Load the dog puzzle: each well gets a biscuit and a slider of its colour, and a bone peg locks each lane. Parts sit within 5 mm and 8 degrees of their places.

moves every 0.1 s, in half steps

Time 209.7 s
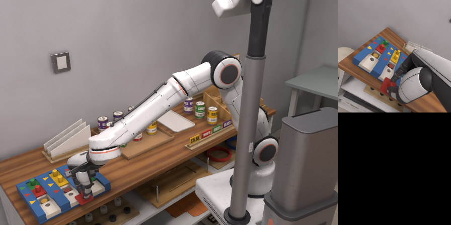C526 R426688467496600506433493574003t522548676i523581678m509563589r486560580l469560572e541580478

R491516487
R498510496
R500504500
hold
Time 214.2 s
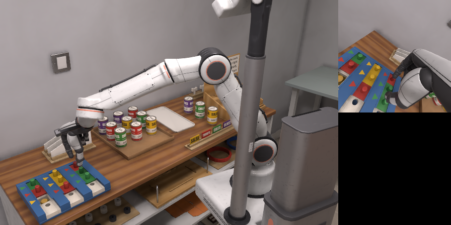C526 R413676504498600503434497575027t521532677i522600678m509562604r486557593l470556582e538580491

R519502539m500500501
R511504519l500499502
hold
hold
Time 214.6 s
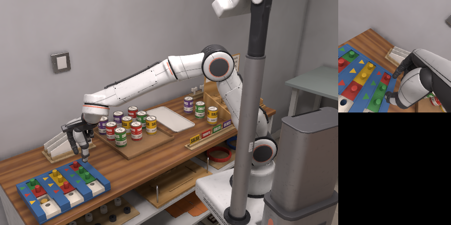C526 R415676509499600503434497575027t521532677i522600678m509562605r486557594l469555585e540578493

hold
hold
hold
B501496500
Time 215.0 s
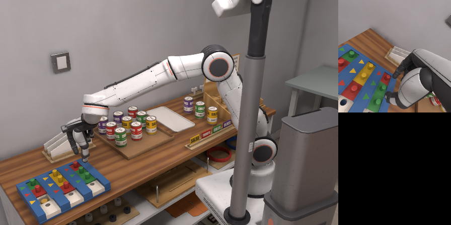C526 R415676509499600503434497575027t521532677i522600678m509562605r486557594l469555585e540578493

B503490500
B505483500
B507477500
B510470500
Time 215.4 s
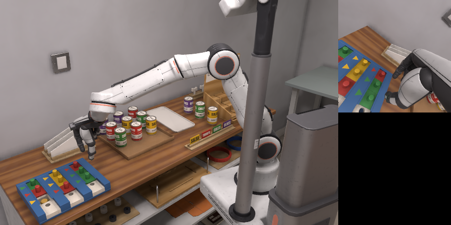C526 R422676515499600504434497575027t521532677i522600678m509562605r486557594l469555585e545578498

B512464500
B513458500
R502498502 B514453501
B516448501
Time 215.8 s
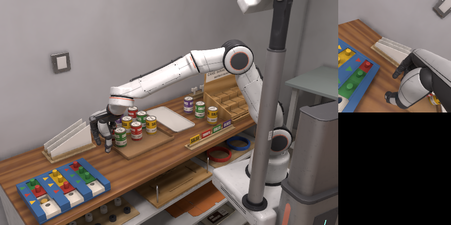C526 R436676528499600503434497575027t521532677i522600678m509562605r486557594l469555585e559578510

B517444500
B519441500
B520437500
B520434500
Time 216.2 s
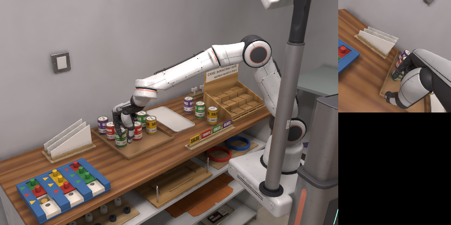C526 R457676547499600503434497575027t521532677i522600678m509562605r486557594l469555585e578578529

B521432500
B521432501
B522431501
B522431500
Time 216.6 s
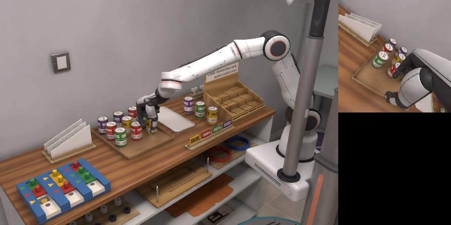C526 R477676565499600503434497575027t521532677i522600678m509562605r486557594l469555585e602579550

B521433500
B520434500
B520436500
B519440500
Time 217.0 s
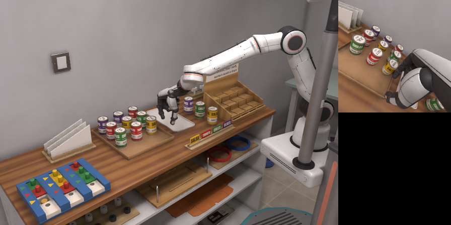C526 R500676586499600503434497575027t521532677i522600678m509562605r486557594l469555585e624578570

B518444501
B516448501
B515452500
B513458500
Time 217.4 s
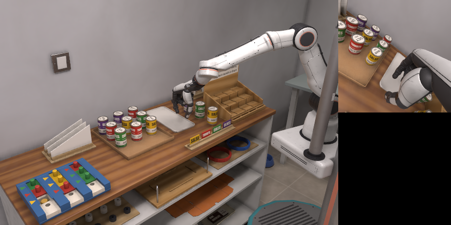C526 R517676602499600503434497575027t521532677i522600678m509562605r486557594l469555585e642579586

B511463500
B509469500
B507476500
B505484500
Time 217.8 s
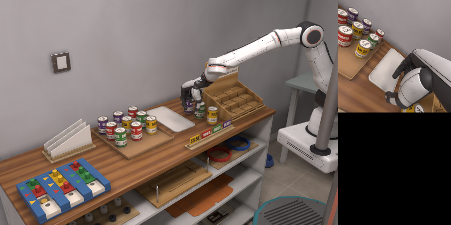C526 R529676613499600503434497575027t521532677i522600678m509562605r486557594l469555585e652579596

B503490500
hold
hold
hold
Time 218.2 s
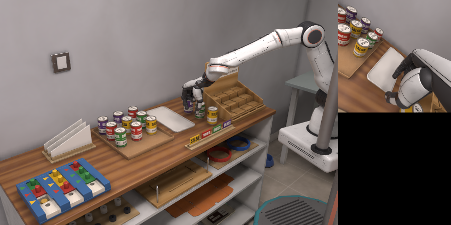C526 R530676613499600503434497575027t521532677i522600678m509562605r486557594l469555585e654579598

hold
R502496502
R497490512
R492482525498498500500
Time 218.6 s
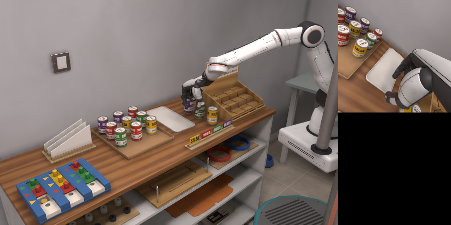C526 R529675615499600503434497575027t521532677i522600678m509562605r486557594l469555585e654579598

R485476543496490500500
R480472561494482500500
R476470590490476501500
R473470608486472501500
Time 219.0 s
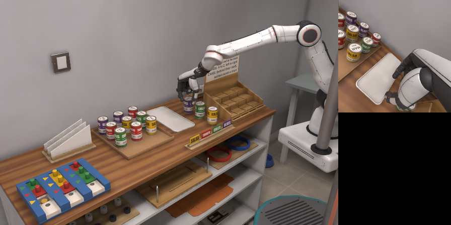C526 R524670630500600497424502564027t521532677i522600678m509562605r486557594l469555585e654579604

R480470616486472503500
R488470617488472505500
R497472612488472505500
R505474612488472507500
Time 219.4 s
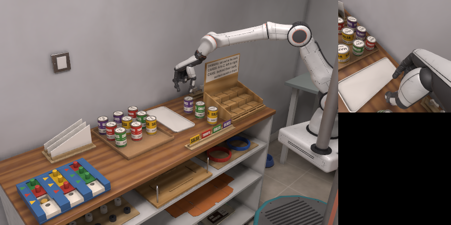C526 R521664654500599487411506546027t521532677i522600678m509562605r486557594l469555585e650582616

R518474615490470507500
R530472620490468507500
R542470619491468509500
R556470615491468511500
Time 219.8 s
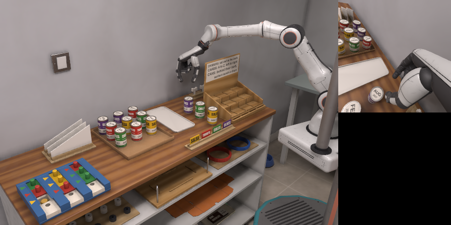C526 R528658679499598481403503523027t521532677i522600678m509562605r486557594l469555585e649588631

R567472602493468511500
R577476597495468508500
R586482589497468508500
R598488582499466510500
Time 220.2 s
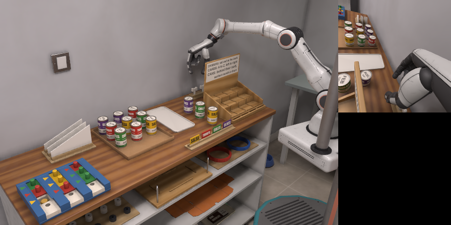C526 R544654700496597478400496498027t521532677i522600678m509562605r486557594l469555585e652593645

R603498571499466510500
R609512565501466508500
R608532555503464508500
R605554545503464508500
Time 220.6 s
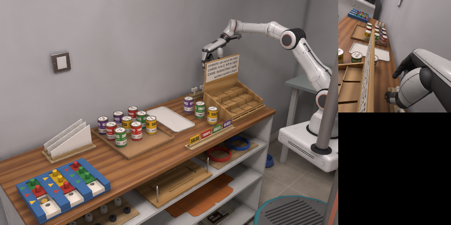C526 R566658714493598479405487472027t521532677i522600678m509562605r486557594l469555585e659597655

R588578532504464506500
R568598522506462506500
R543608513506464506500
R527608508506468504500
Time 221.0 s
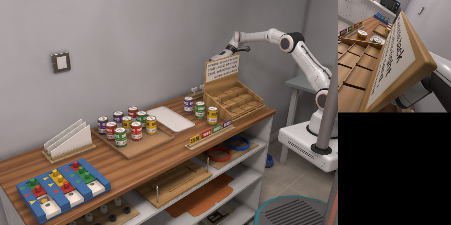C526 R578679719491598483417483447027t521532677i522600678m509562605r486557594l469555585e661603663

R510590501506476502500
R502566498504486500500
R500542496502494500500
R500530498502500500500
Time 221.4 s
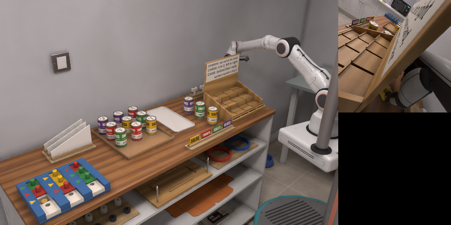C526 R579693719492598484422484439027t521532677i522600678m509562605r486557594l469555585e658611667

R500518500
hold
hold
hold
R502498498
